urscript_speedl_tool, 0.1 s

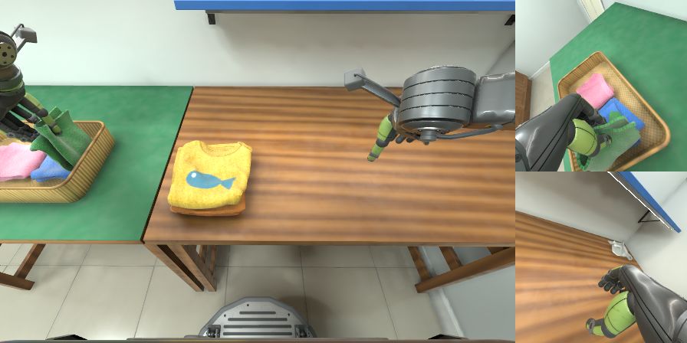R 264 333 339, 1 99 13, 64 -10 77, 60, tips 15 9 124, 21 84 125, 4 84 125, -12 85 122, -27 87 109. L -514 363 417, 21 98 5, 98 -21 -3, 8, tips 15 -29 125, 22 -52 126, 3 -51 127, -13 -48 122, -28 -49 109. Base. Head 0 52. Camera 487, 0 78 62, 100 0 0

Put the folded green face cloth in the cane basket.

speedl(in_tool([0.000, 0.000, 0.000, 0.00, 0.00, 0.00]), a=5) # right
rq_move(94) # right
set_thumb([0.000, 0.000, 0.000]) # right
set_index([0.000, 0.000, 0.000]) # right
set_middle([0.000, 0.000, 0.000]) # right
set_ring([0.000, 0.000, 0.000]) # right
set_little([0.000, 0.000, 0.000]) # right
speedl(in_tool([-0.004, -0.051, 0.035, 0.00, 0.00, 0.00]), a=5) # left
rq_move(255) # left
set_thumb([0.000, 0.000, 0.000]) # left
set_index([0.000, 0.000, 0.000]) # left
set_middle([0.000, 0.000, 0.000]) # left
set_ring([0.000, 0.000, 0.000]) # left
set_little([0.000, 0.000, 0.000]) # left
set_base([0.000, 0.000, 0.00])
set_head([0.00, 0.00])
